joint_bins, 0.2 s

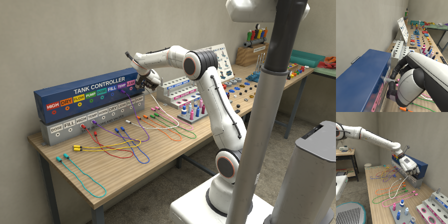R joints 4 34 76 -61 52 105, 852 -166 163, 51 6 -86, 9 -100 -1, 0, tips 23 53 154, 27 80 157, 10 64 88, -14 61 79, -31 60 72. Torso joints 474. Base. Camera -294 652 746, 66 -60 -46, -65 -76 6

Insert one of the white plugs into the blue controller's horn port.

128 126 131 127 127 129 1 128 121 132 127 135 132 128 128 128 128 128 127 128 128 128 128 128 128 128
